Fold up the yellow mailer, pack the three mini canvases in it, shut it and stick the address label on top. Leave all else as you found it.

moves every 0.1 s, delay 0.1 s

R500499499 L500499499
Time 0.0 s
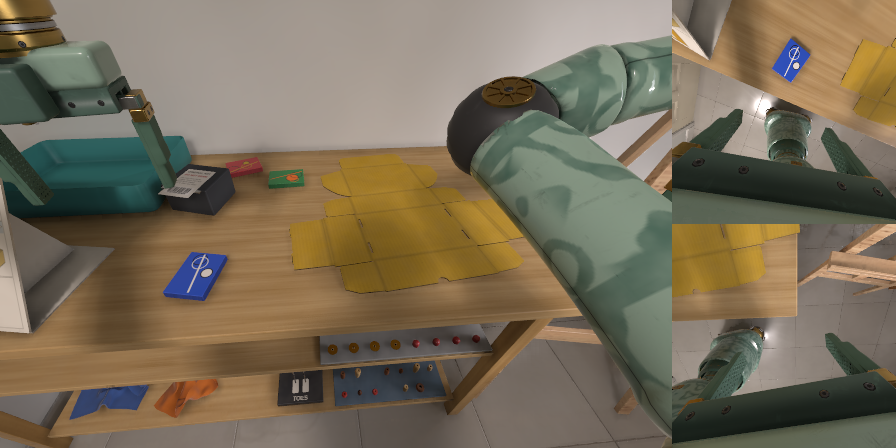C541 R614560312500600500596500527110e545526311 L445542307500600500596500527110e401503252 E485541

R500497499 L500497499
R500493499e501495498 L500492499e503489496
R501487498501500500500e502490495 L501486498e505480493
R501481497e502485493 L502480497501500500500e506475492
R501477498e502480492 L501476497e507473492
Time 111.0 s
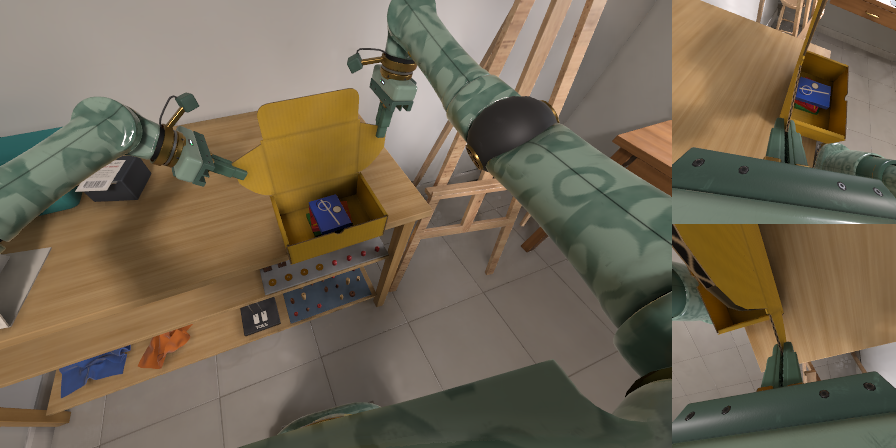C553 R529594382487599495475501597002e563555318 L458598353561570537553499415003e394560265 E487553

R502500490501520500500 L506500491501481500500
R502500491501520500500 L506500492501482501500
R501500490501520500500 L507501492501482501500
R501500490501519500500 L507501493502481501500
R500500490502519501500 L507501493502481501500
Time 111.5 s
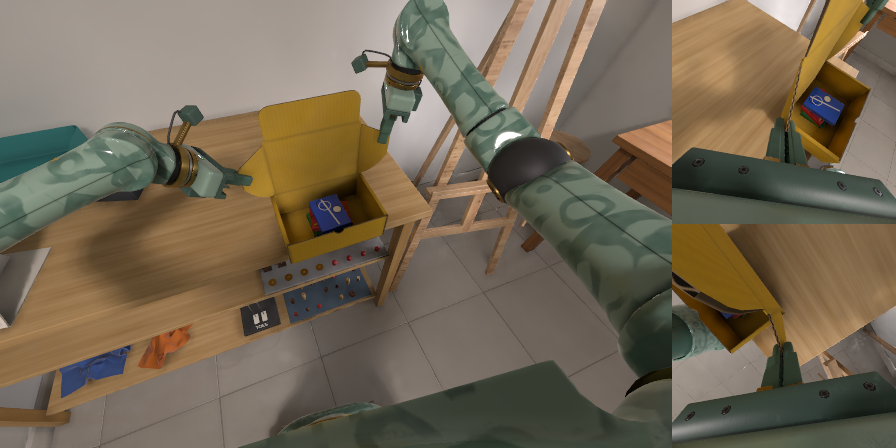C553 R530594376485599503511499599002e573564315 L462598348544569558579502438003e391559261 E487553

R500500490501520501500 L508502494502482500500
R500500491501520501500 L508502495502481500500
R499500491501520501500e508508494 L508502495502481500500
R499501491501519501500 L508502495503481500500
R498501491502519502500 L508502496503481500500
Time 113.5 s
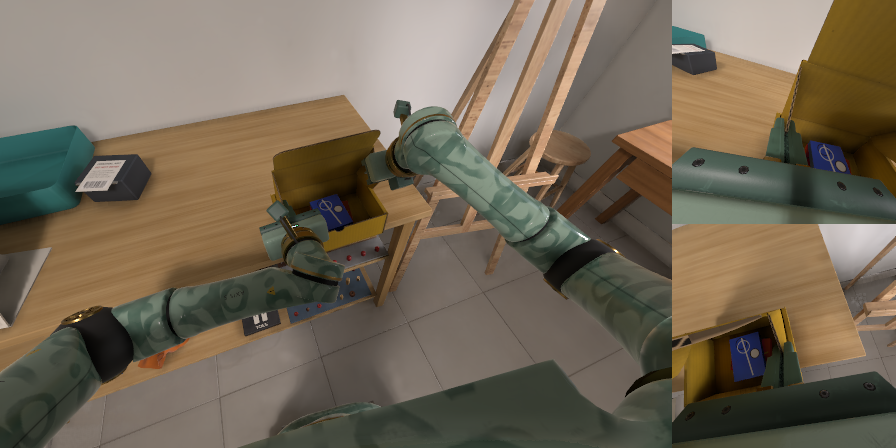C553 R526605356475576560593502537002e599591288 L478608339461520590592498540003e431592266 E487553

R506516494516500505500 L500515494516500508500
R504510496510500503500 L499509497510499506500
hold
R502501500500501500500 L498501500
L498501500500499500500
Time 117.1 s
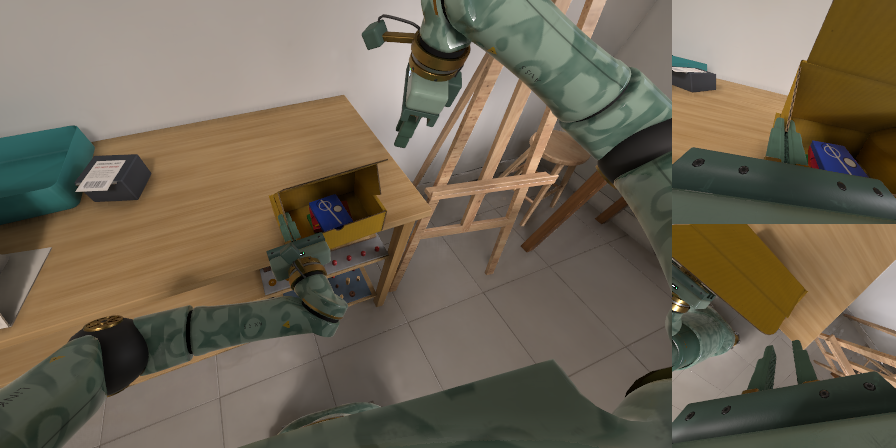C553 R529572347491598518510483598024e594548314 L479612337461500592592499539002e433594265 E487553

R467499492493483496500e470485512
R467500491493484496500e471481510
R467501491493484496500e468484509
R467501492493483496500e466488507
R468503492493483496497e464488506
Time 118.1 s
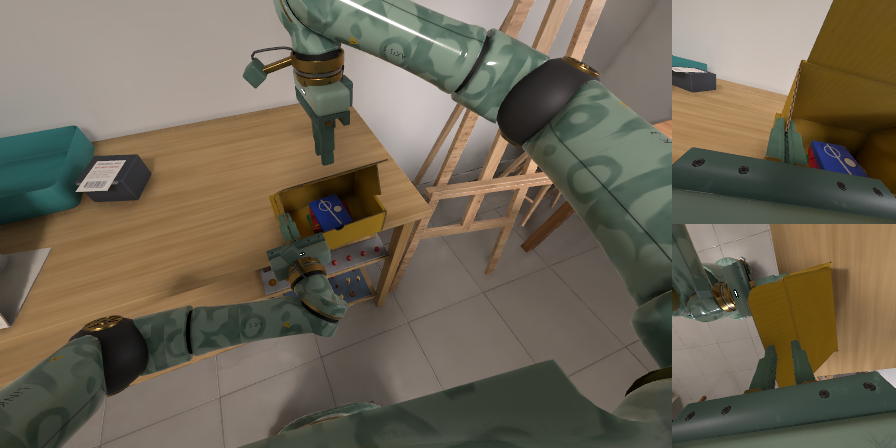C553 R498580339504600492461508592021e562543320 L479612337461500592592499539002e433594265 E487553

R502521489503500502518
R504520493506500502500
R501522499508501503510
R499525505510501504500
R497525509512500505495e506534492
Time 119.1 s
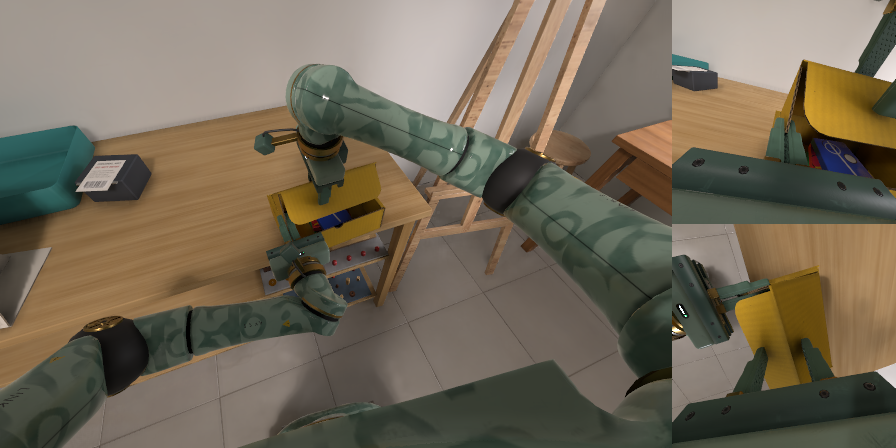C553 R495600342490597522462476590048e569566314 L478613337460501592592499540003e433594264 E487553

hold
R501503500500500500497
R501503500500500500496
R501503500500500499509
R501503499
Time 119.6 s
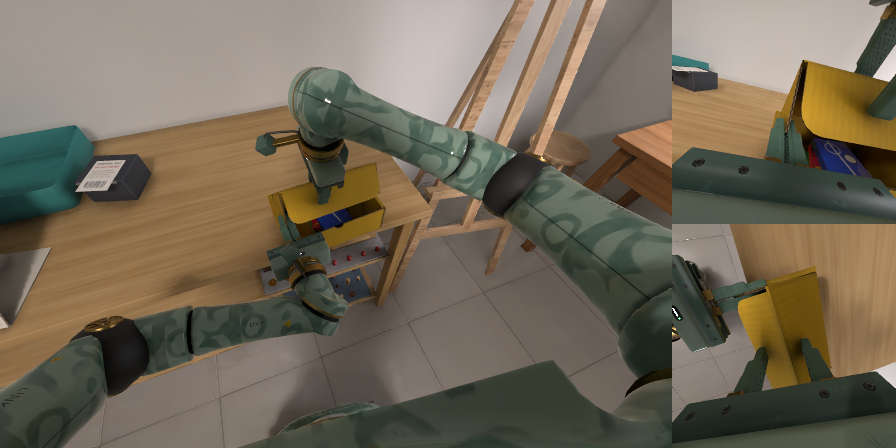C553 R495600342490597522462475589046e569566314 L478613337460501592592500540003e434594264 E487553

hold
L501498499501501500516
hold
hold
hold
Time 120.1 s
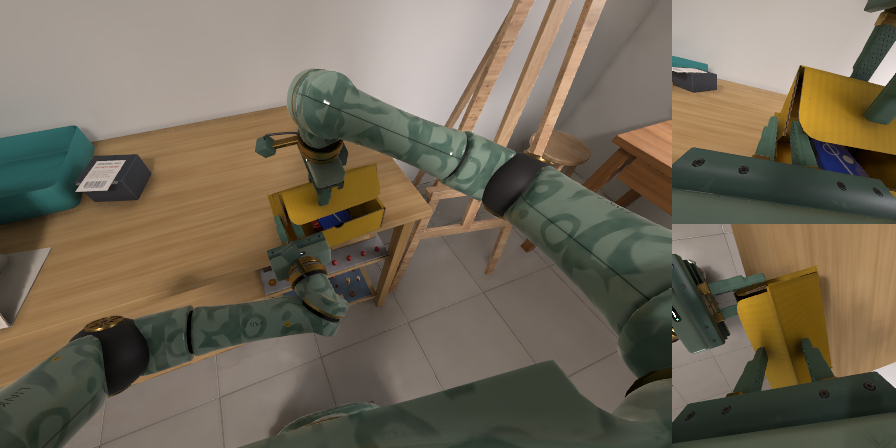C553 R495600342491597522462476589048e568567314 L479612337460500592592499540019e433594265 E487553

L500500498
L505499488
L510498477499500500503
L507496474496501500500e497508489
L499494477492502499507e487503491
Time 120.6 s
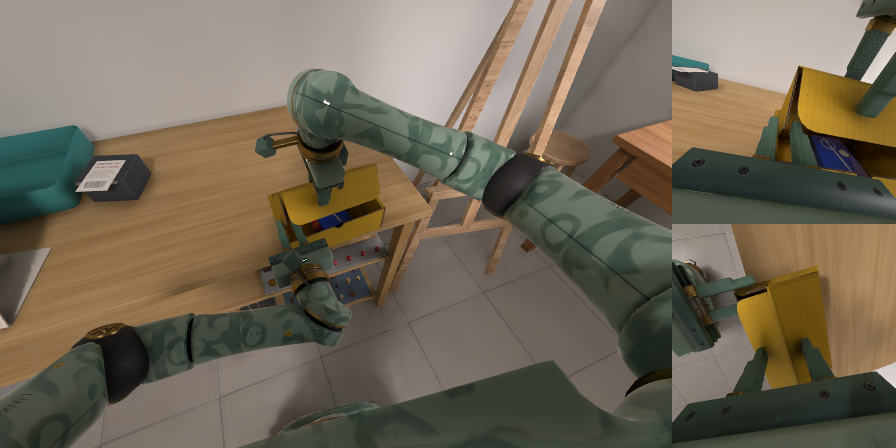C553 R495600342491597522462476589048e568567314 L481612330461502592592500539022e433597261 E487553

L490494481487503499500e478499493
L484494484483504499505e473497493
L482493487482504499500e473495493
L483492488482504499506e475494493
L483493490482504499500e478494494
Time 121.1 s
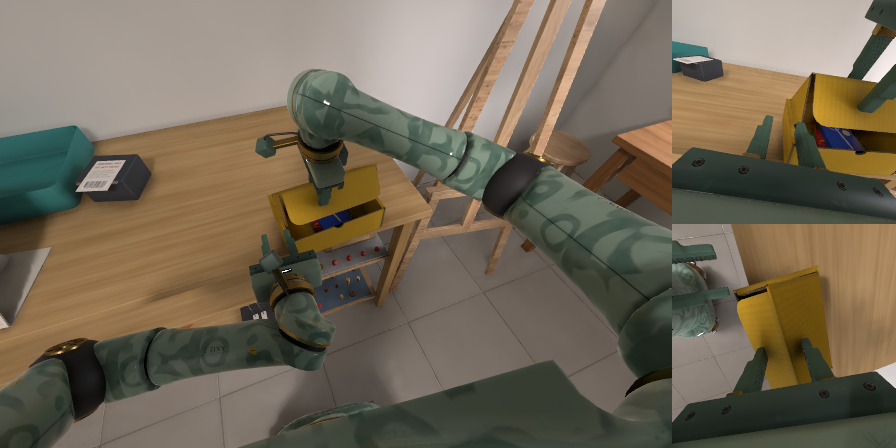C553 R495600342491597522462476589048e569567314 L475608321468528591595507531038e420596257 E487553

L484495493482505499504
L487496497483507500500
L491497500485508501504
L494498503487511501500
L496499504488514501503
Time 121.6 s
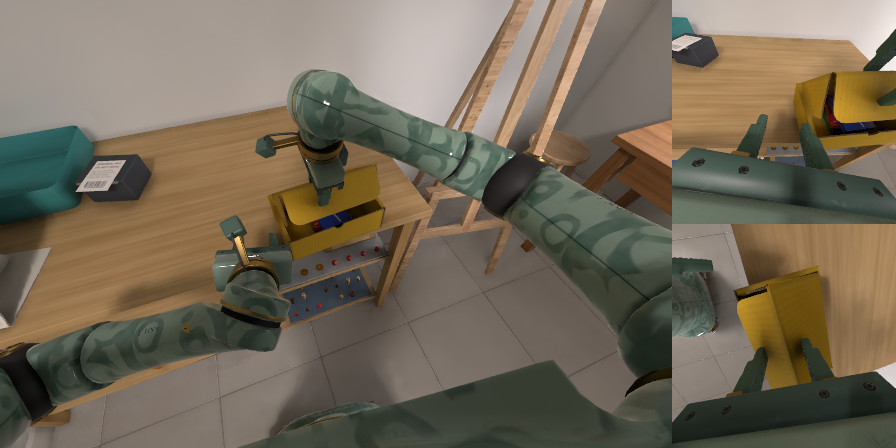C553 R495600342491597522462476589048e568567314 L469606318479554582598515515046e409589257 E487553

L497499506489515502500e476471509
L498500507489514502504e478471509
L498500507489514501500
L498500508489515501503
L498500510489515502500
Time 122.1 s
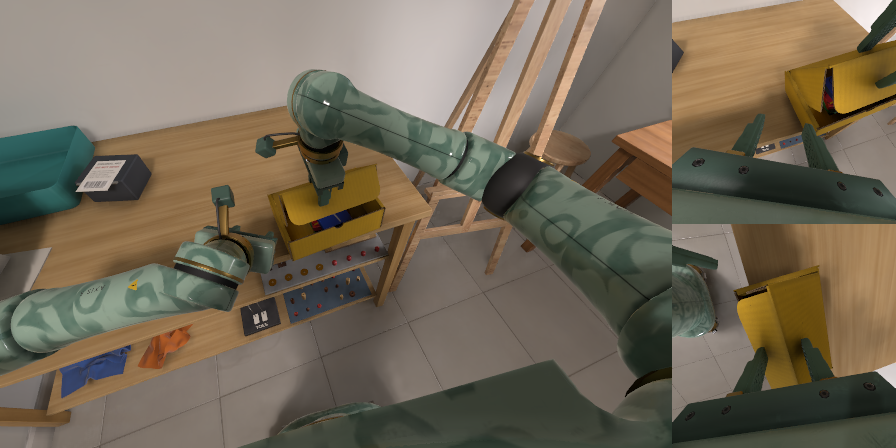C553 R495600342491597522462476589048e568567314 L467606322498570572597518485056e398575260 E487553

L499501511489515502504
L499501510489515501500
L499501510489515501503
L499501510489515501500
L500502510489516501504
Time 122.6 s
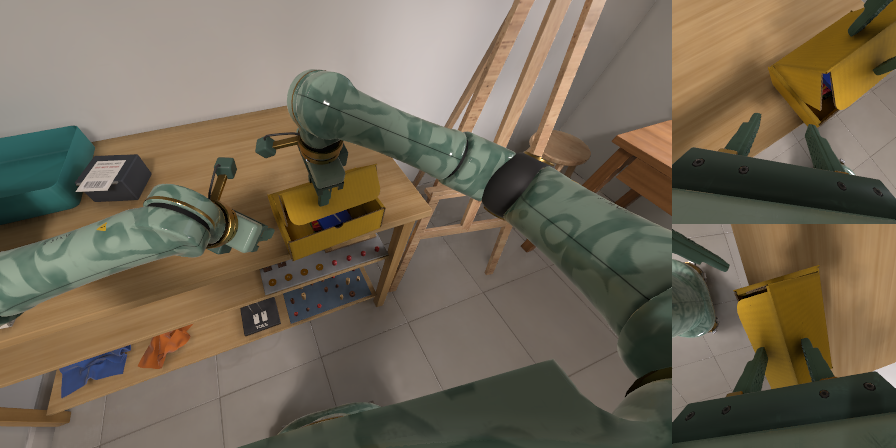C553 R495600342491597522462476589048e569567314 L466607327514583554588515455063e395566263 E487553

L501503510490516502500
L502504510490516502500
L504505512492516501500
L506506513495517500500
L507508512496518500500
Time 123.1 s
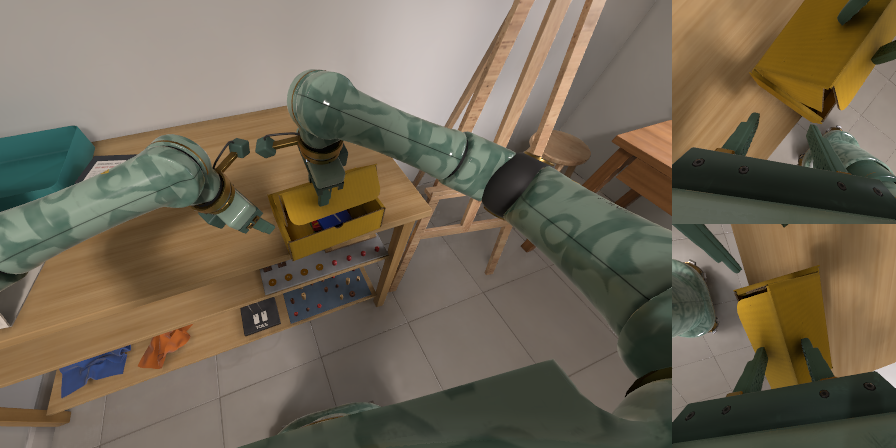C553 R495600342491597522462476589048e568567314 L468609333525591534570507429067e399563268 E487553

L507510512496518499504
L508511511495518499500
L507512510496517500500
L505512507498510501500
L503512503
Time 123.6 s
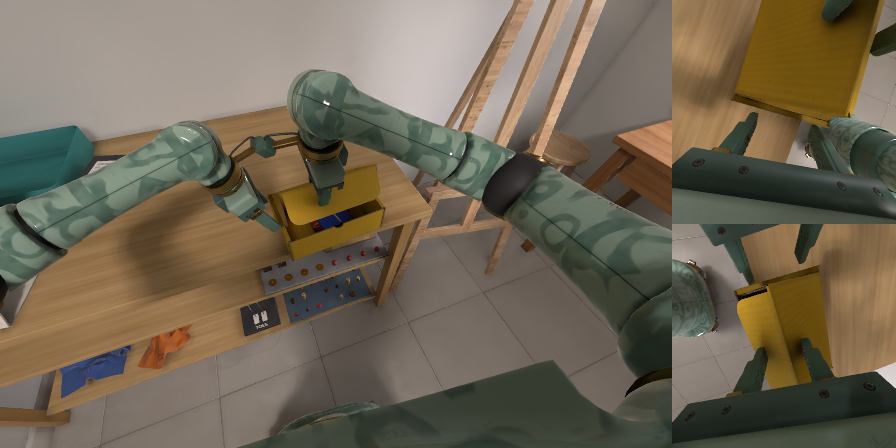C553 R495600342491597522462476589048e568567314 L471615340534593517544500410071e408565274 E487553

L502512502
L502512501
hold
L500504499500500500500
hold
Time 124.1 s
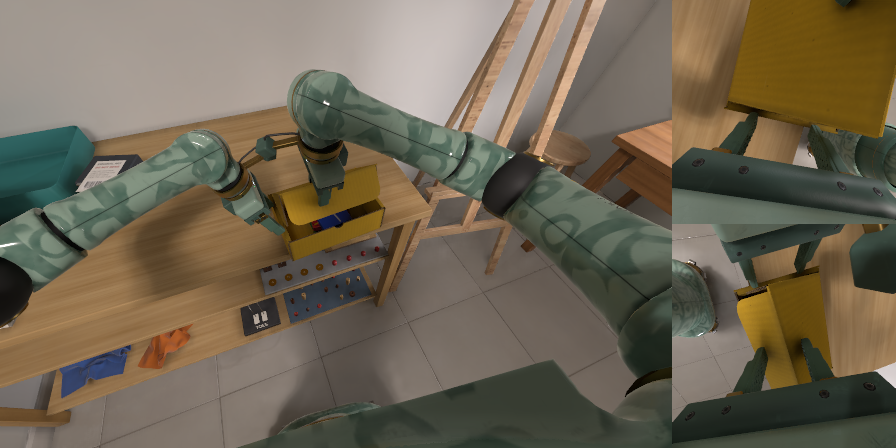C553 R495601342491597522462476589048e569567314 L472620341534593516543500410070e409567274 E487553

hold
R499507502505498503500
R498513504510496505500
R499515503511497505500
R500514501511498504500
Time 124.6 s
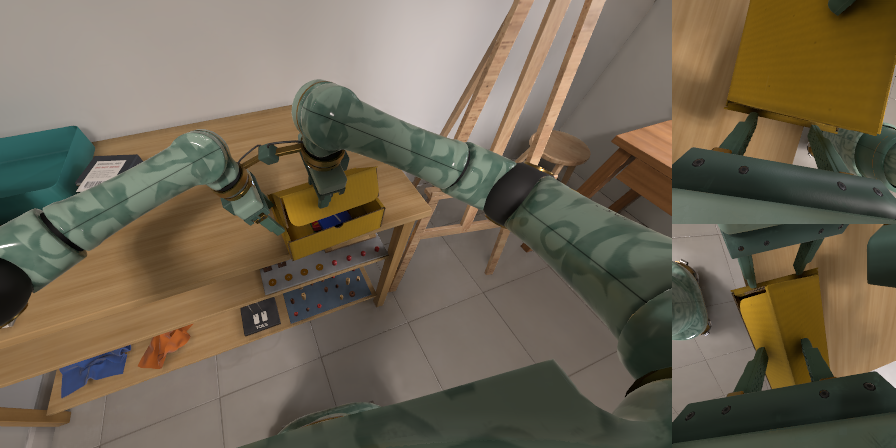C553 R495604343485594530460467585047e571573311 L472620341534593516543500410070e409567274 E487553

R501514499510499504500
R502515498509500504503
R502515498508500504500
R502515498508500503505
R503515497507500503500
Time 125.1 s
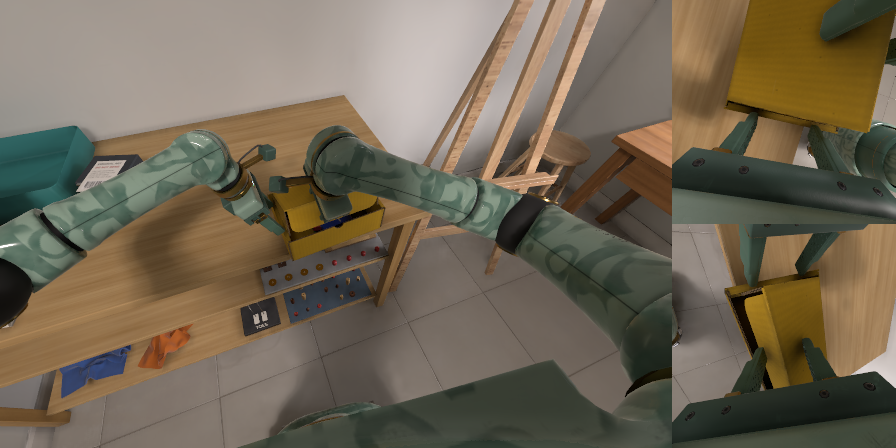C553 R495611341478587544462451578054e577581306 L472620341534593516543500410070e409567274 E487553

R503514496505500502511
R505510492500500500500
R507506487495500498506
R508510485490500495500
R506512488487500494500
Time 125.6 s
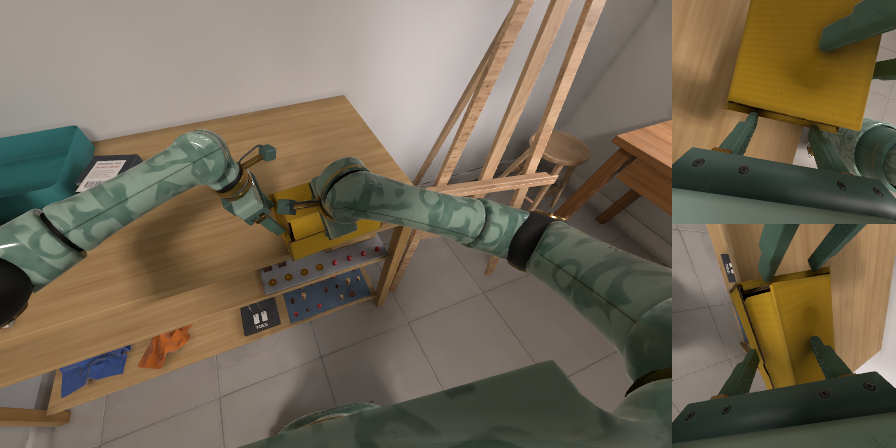C553 R498616336478587545462450578072e580584303 L473620340534592516543500410070e409567274 E487553

R503514493488500494500
R502514496491500495500
R501512497495500497500
R501510499
R501506499499500500500
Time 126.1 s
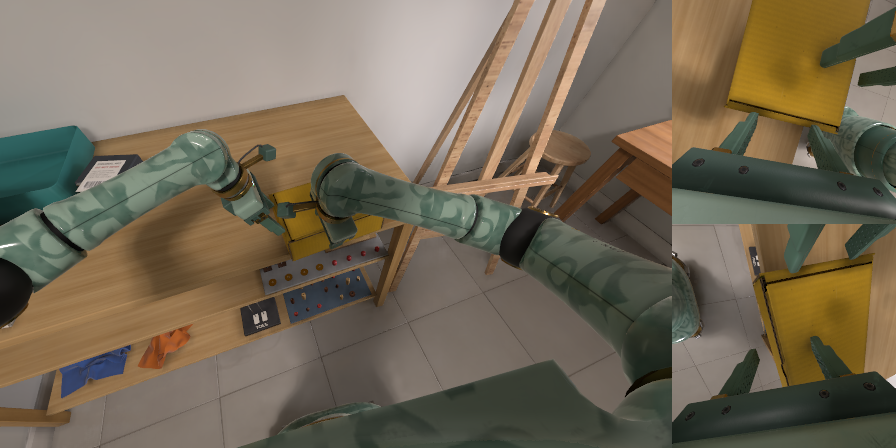C553 R499623334485594531459465584072e578584304 L473620340535592516543499410070e409567274 E487553

hold
hold
R501479498 L492484495
R502461495 L483468491501500502495
R501467496 L469472496507499505500
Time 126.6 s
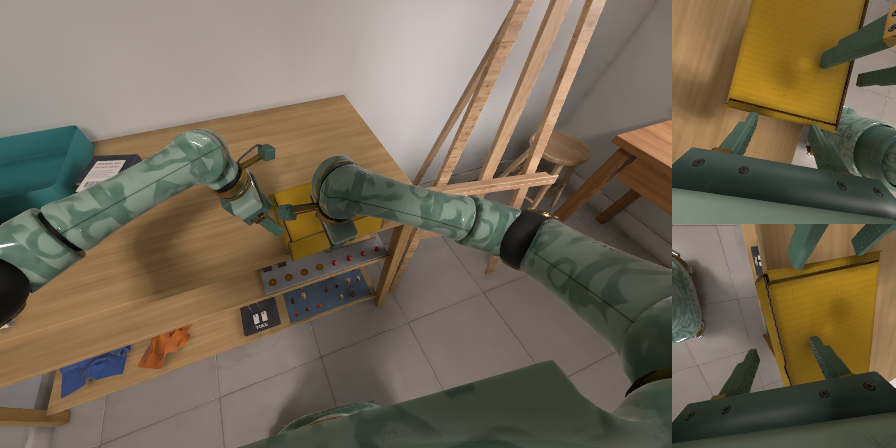C553 R499618333485594531459466585072e578580306 L470615339534593516543500410071e405564272 E487553

L458489502511497509494
R500497500 L452497505513496511500
L452498506514497512496
L451498506514497512500
L452498506514496512495
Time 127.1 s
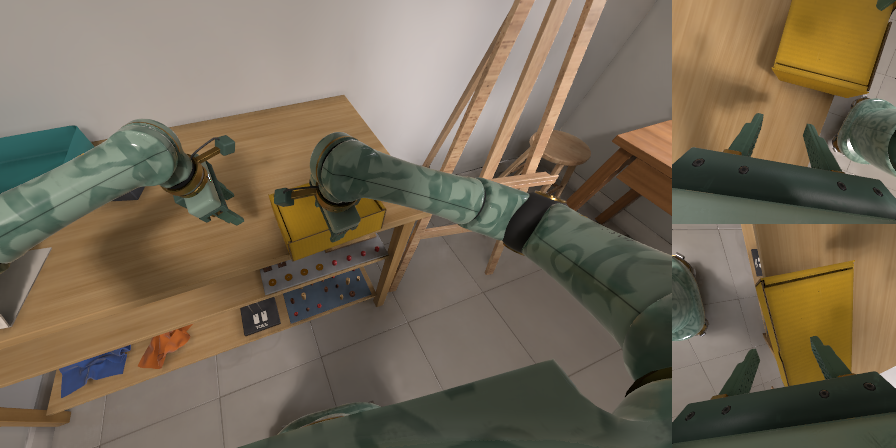C553 R500612332485594530459466585072e578578307 L447610340516591537545527415057e392561261 E487553

R500500500 L452499506513496512500
L452499506514497511496
L452499505514497511500
L452499505514497512495e486499478
L453499506514497512500
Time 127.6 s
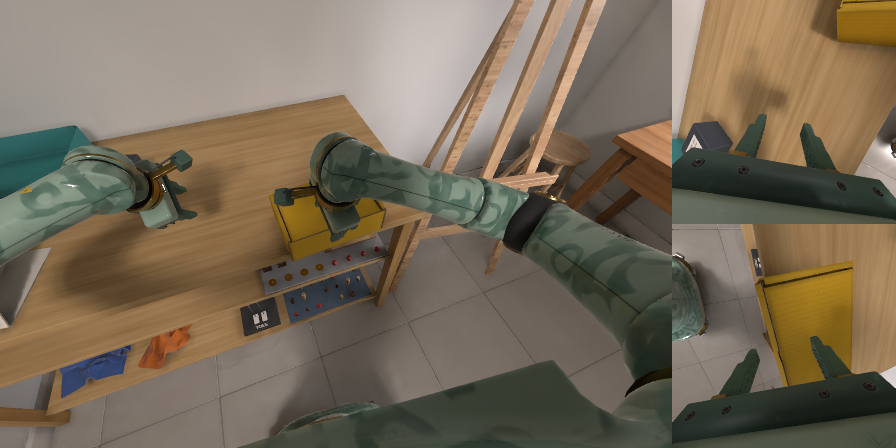C553 R500612332485594530459466585072e578578307 L421610344495580560541556428043e383562249 E487553

L452498506514496511496
L452498506514496511500
L452498506514497511496
L452499506514497511500
L451499506514496512495
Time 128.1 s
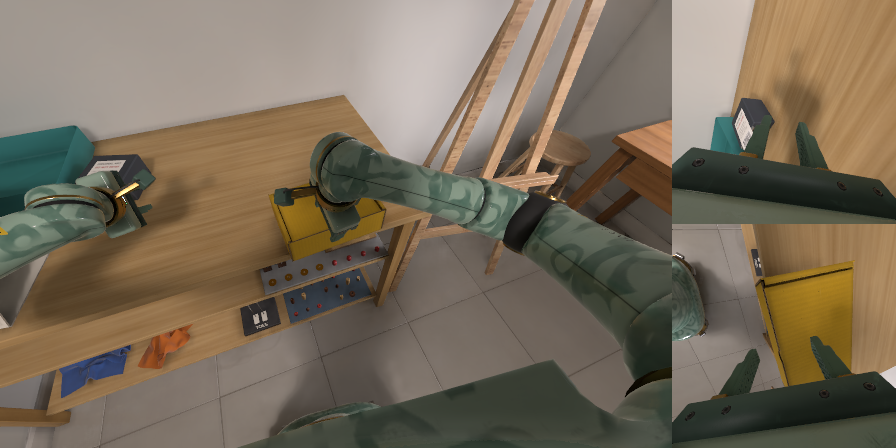C553 R500612332485594530459466585072e578578307 L395609347476559577530580448035e379564239 E487553

L453498505514496512500
L452498505514496511496
L452498506514496511500
L456498506514497511500
L473500503509498507500
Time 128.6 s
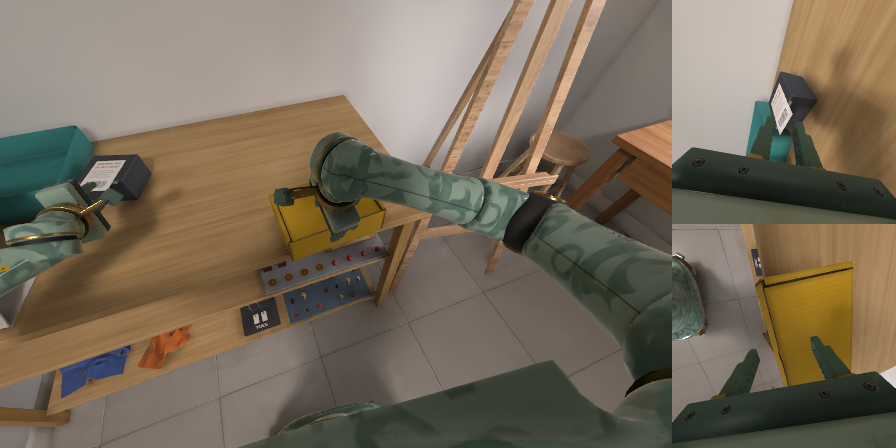C553 R500612332485594530459466585072e578578307 L369608351461532586514595472026e380570234 E487553

L491500500
L499499499
hold
E502500
E518494
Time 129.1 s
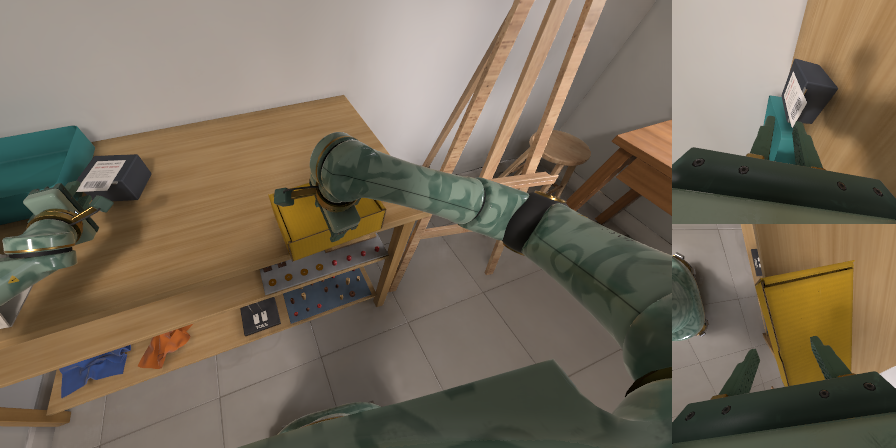C553 R500612332485594530459466585072e578578307 L365609351459526587511597477026e381571234 E487553

E548482
E582469
E611459
E624454
E620455
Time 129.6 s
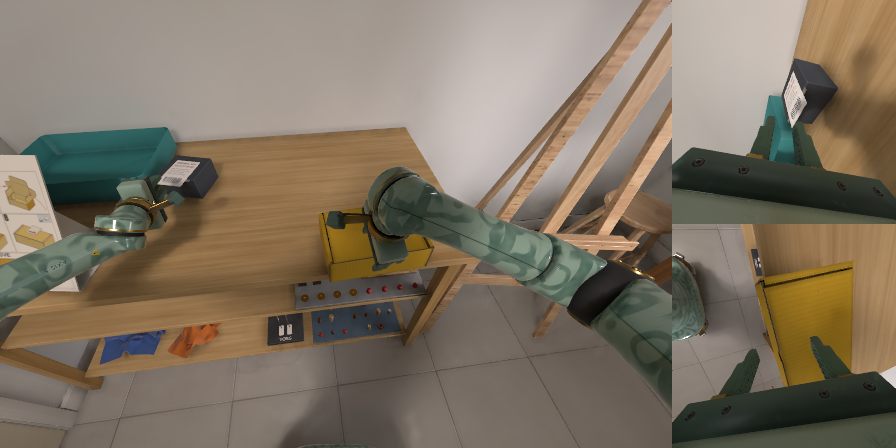C546 R537615326497594534491466594072e601581276 L417612391492526596502597475026e391574276 E507545

E599463
E565476
hold
hold
hold
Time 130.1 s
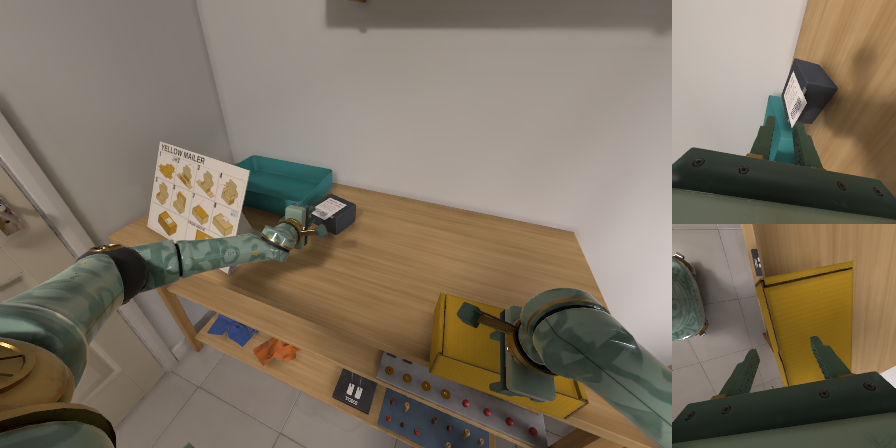C537 R575619304511594532530466589072e613585231 L492615412532526591491597476026e422578318 E532536

hold
hold
hold
L504510510500501500500e512502504
L508519519
L510521522500501500500
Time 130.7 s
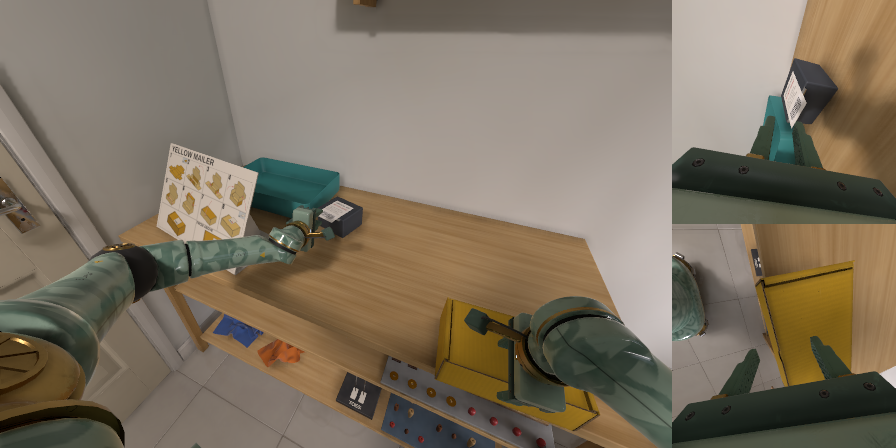C536 R576619303511594532531466589072e613585230 L495618416533525591491597476026e428580320 E532536

L508519520500501500500
L506512517
L505507514
L505503512
L505503510
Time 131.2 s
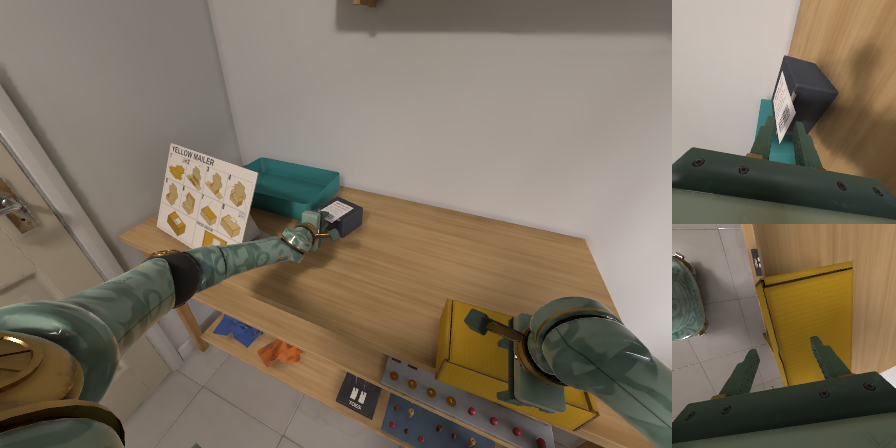C537 R576619303511594532531466589072e613585230 L499626425534525590491597476026e441584322 E532536

L503502506
hold
hold
L499499500500500500474
hold
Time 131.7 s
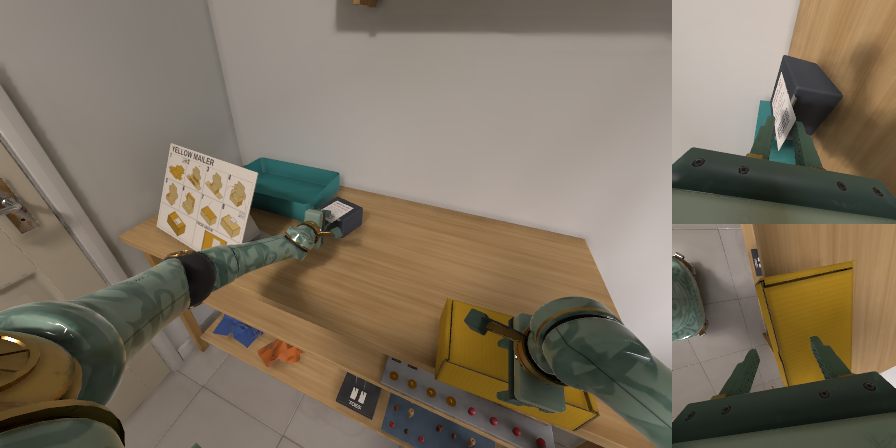C537 R576619303511594532531466589072e613585230 L500627428534526590491597476026e444584322 E532536

hold
L500501499
hold
hold
L500498499
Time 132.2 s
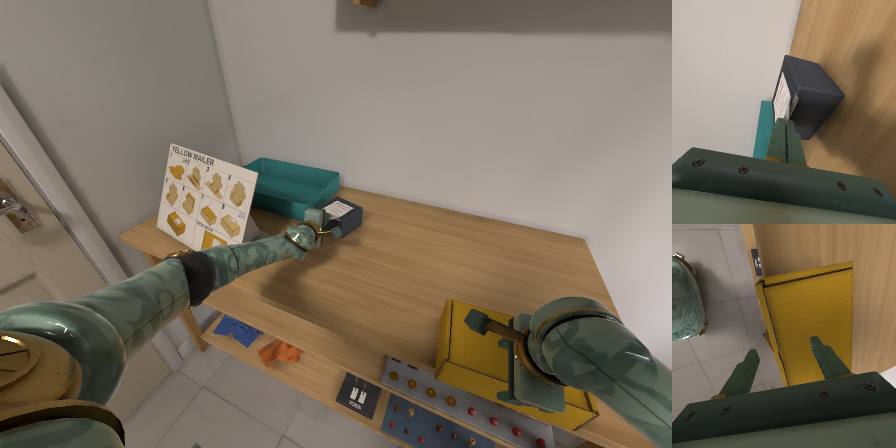C537 R576619303511594532531466589072e613585230 L500626428534525591490597477001e444584322 E532536

L500494499
L500491500
L501491500
L500494500
hold
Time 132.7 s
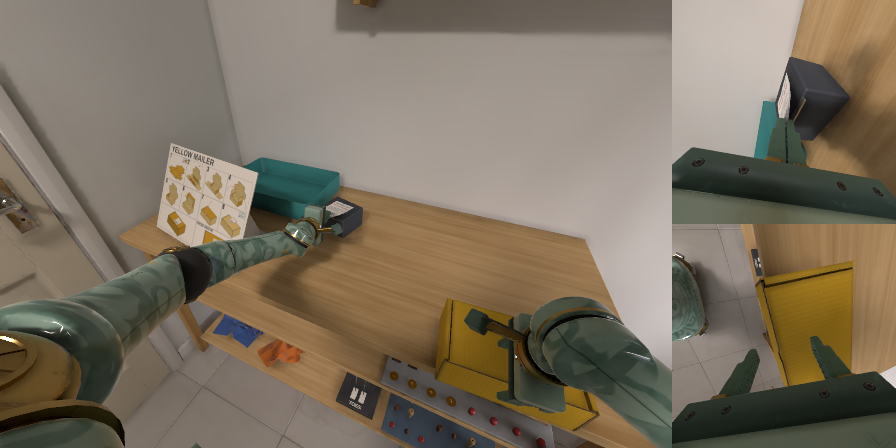C537 R576619303511594532531466589072e613585230 L500623428534525590491597476000e442582323 E532536

L500499500
hold
L501498499
L501490500
L501482501
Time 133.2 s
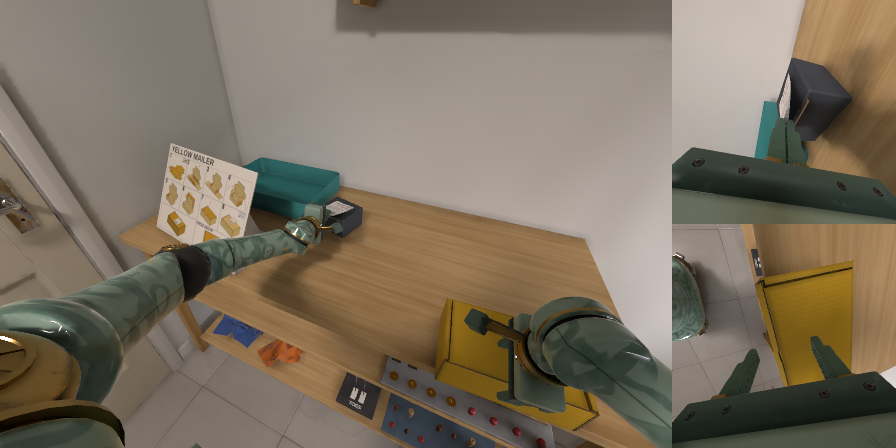C537 R576619303511594532531466589072e613585230 L500621428534526590491597476000e441581324 E532536

L501478502
L501478502
L503477502
R501499499500500500491 L503480498
R506498499 L509488480
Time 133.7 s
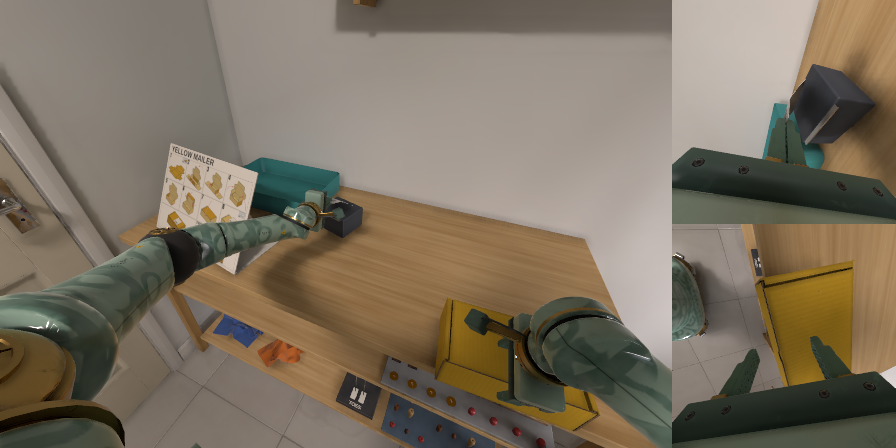C537 R576619303511594532531466589062e613585230 L501610429534526590491597476000e437574326 E532536

R511497498500500500492 L515497461500501500500e480499495
R513497497 L518502450
R513496497500500500491 L518504448
R514497497 L519504449499501500500
R514497497500500500491e504501492 L519503450
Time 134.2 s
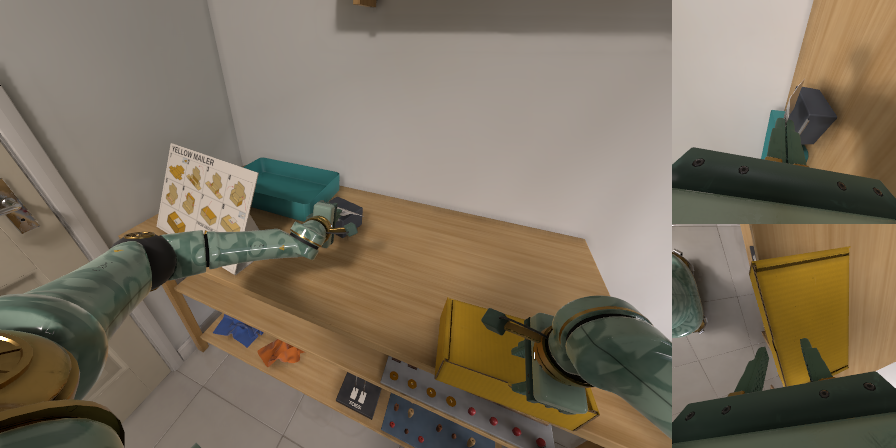C537 R582618302511594532531466589045e616584227 L510610404536527590490596475000e428576322 E532536

R513497497 L519503449
R513497497500500500491 L519503449
R514497498 L519503449500501500500e504514494
R513497498500500500491 L518503450e507515494
R513496497 L519504450e510519492
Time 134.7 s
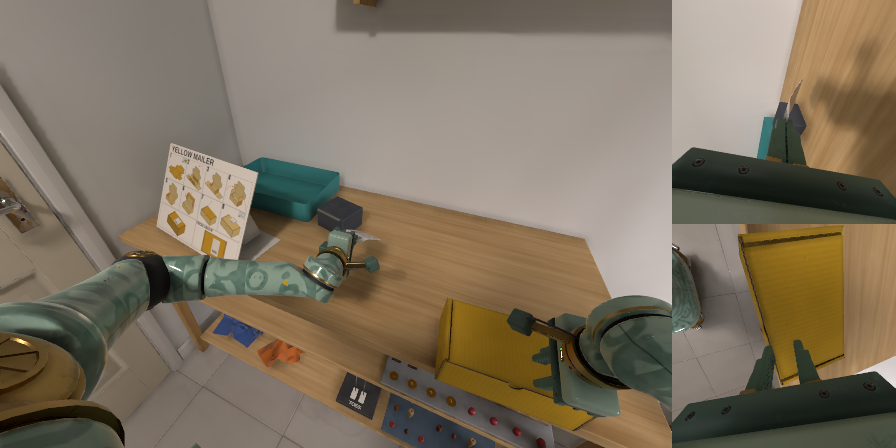C537 R590616301511594532531467589018e619583223 L520612377537527589489596475000e429583318 E532536

R514496497500501500491 L519504448
R514497497 L519503448500501500500
R513497497500500499491 L519503449
R513497498 L518504449
R513497498 L517504452e521524483
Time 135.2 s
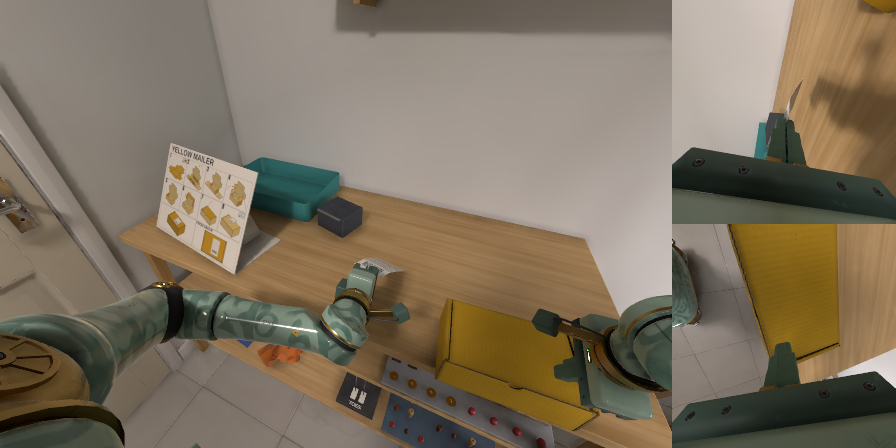C537 R597615300512594532531466589000e621582219 L530614349538528588489596475000e437597311 E532536

R508498498 L511502471e514513490
L504500489e505505497
Le500501500
L500500501500501500500
hold
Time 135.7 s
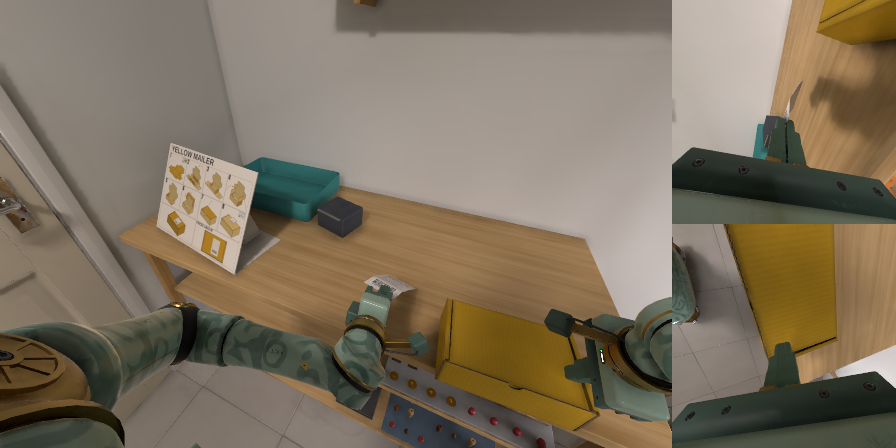C537 R599615300512594532531466589000e622581218 L533614342538527588489596475000e441600309 E532536

hold
B500499501
B499495504
B497489510
B495481517
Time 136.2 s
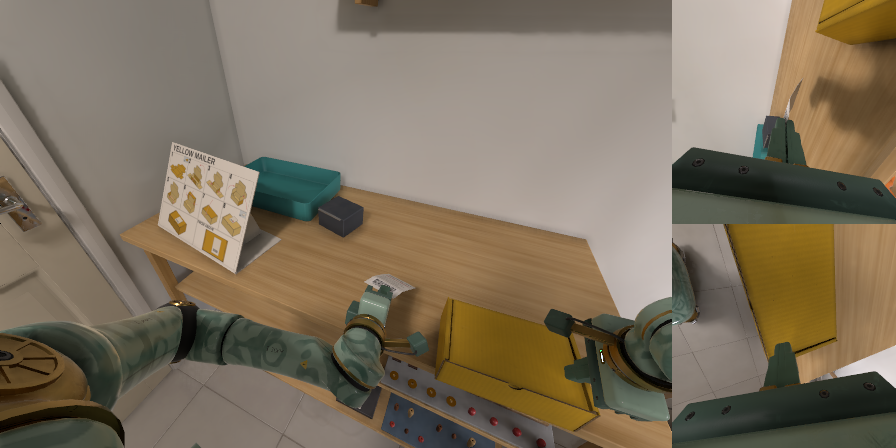C537 R599615300512594532531466589000e622581218 L533614342538527588489596475000e441600308 E532536

B493472524
B492465530
B491459536
B490455539
B490451542
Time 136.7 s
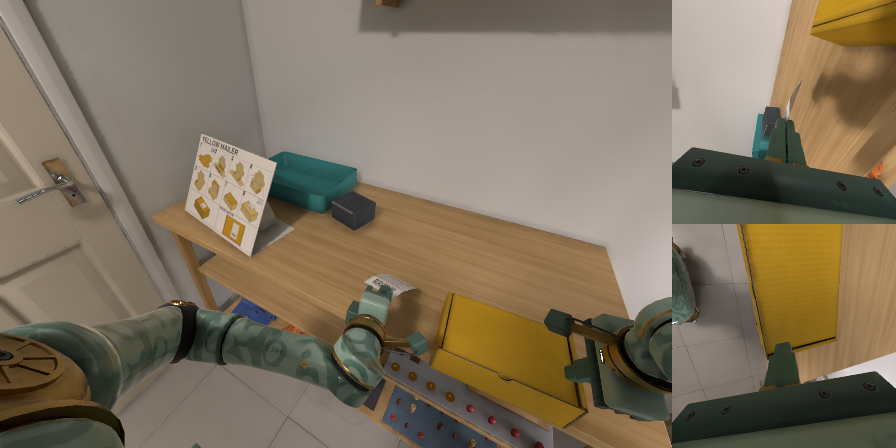C537 R599615300512594532531466589000e622581218 L533614342538527588489596475000e441600309 E532536

L500499499 B489449545
B489448545
B489449544
B490452542
B490456539
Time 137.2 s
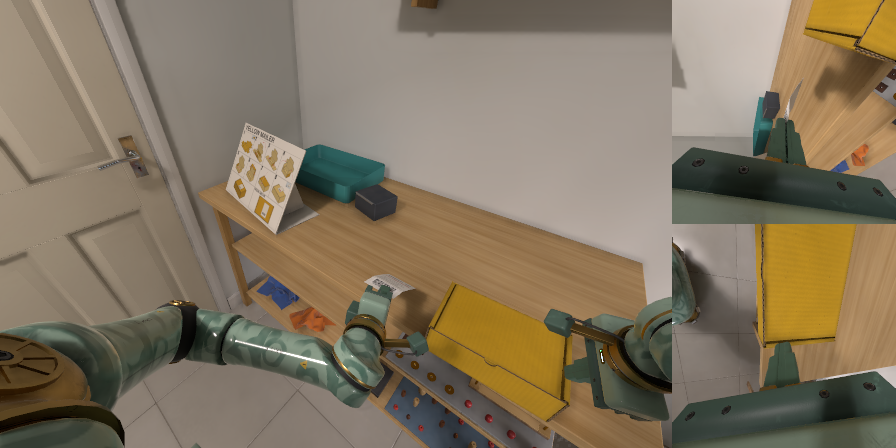C536 R599615300512594532531466589000e622581219 L533614342538527588489596475000e440600309 E532536

B491460534
B493467528
B494474523
B496482516
B497490509
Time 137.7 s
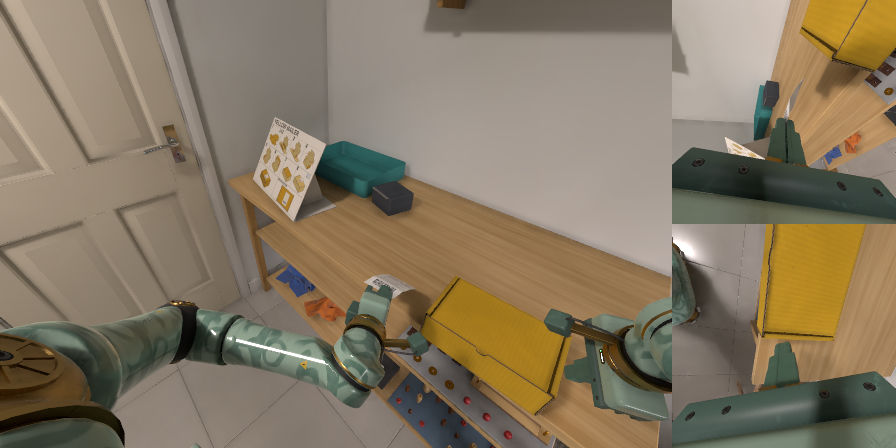C536 R599615300511594532531466589000e622581219 L533614342538527588489596475000e440600309 E532536

hold
hold
hold
hold
hold
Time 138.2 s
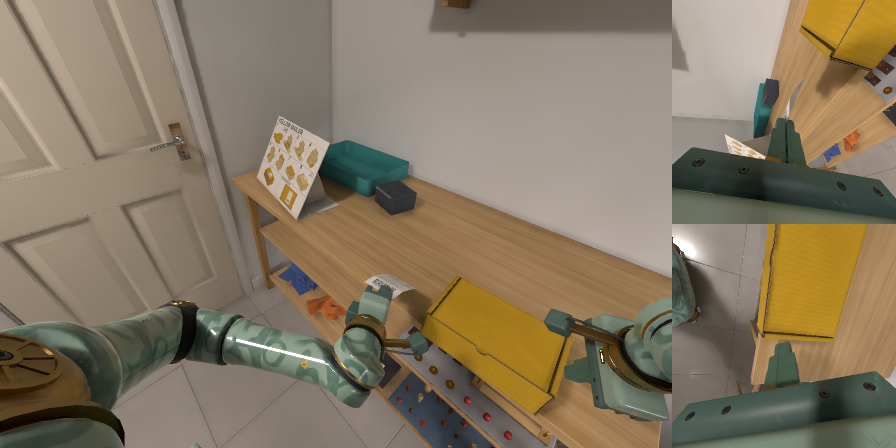C537 R599615300512594532531466589000e622581218 L533614342538527588489596475000e441600309 E532536

hold
hold
E492501
E468505
E435510
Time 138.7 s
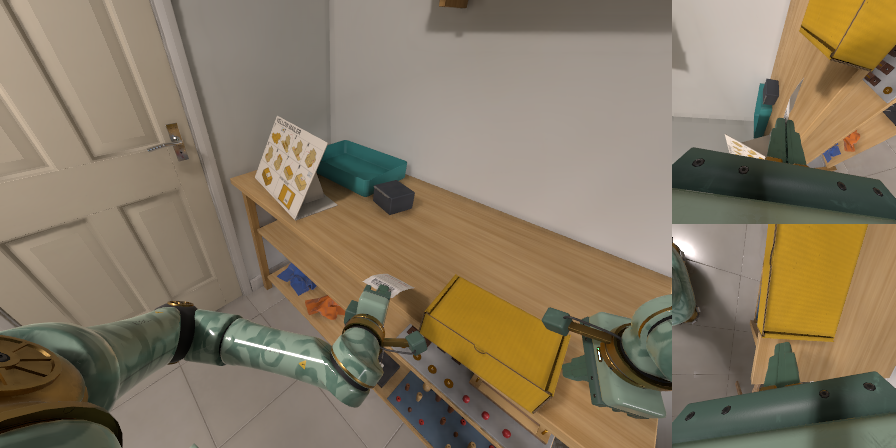C537 R596615303510594532528466590000e622581223 L528614343535527590490596475000e437600306 E530536

E404515
E383518
E380519
E394516
E425512
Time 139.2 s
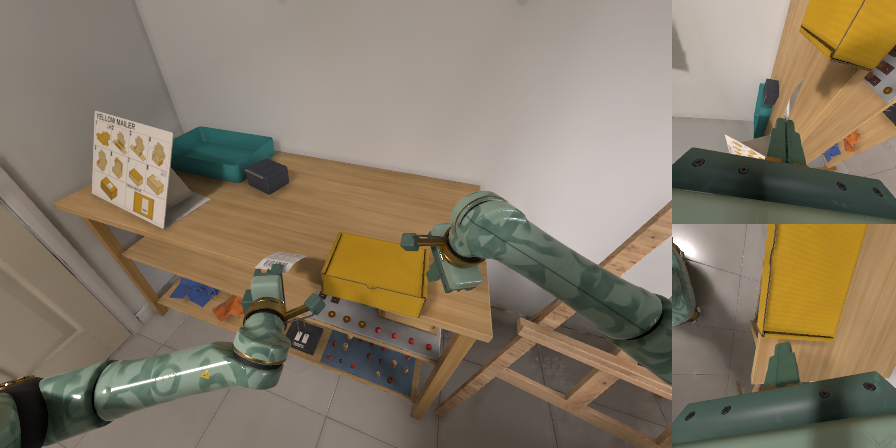C542 R540612340492594533475466591000e605579286 L462612337481527594505596473000e405598257 E497541

hold
hold
hold
hold
hold
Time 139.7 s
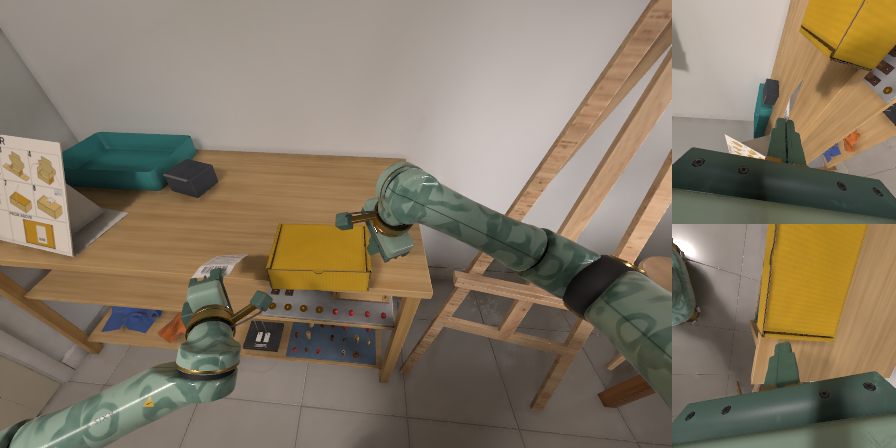C543 R524612344487594531462466586000e596578300 L446611329468527591509596474000e401597243 E489543

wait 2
R498498506498507502500 L515492505
R496496513495514503500 L531484510
R496496517494517504500 L537481512
R496496516494518504500 L537481512e534507523
R496495515494518504500 L537481512e536504524
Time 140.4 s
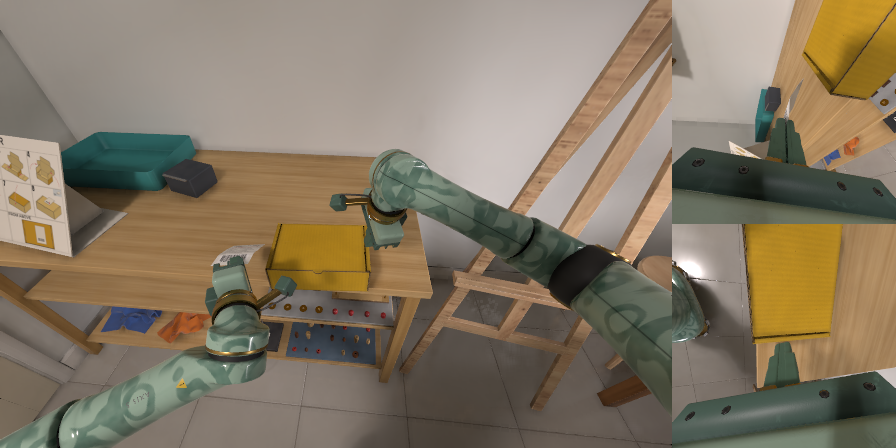C543 R522610350489596526485473595000e590576303 L460604334468527591509596474000e415601251 E489543

R496495516494517504500 L538483513e537502522
R496496516495517504500 L538487513e538501519
R496495516495517505500 L540490513e539499518
R496495515494517505500 L540495513e538497517
R496495516494517504500 L541499513e537494515
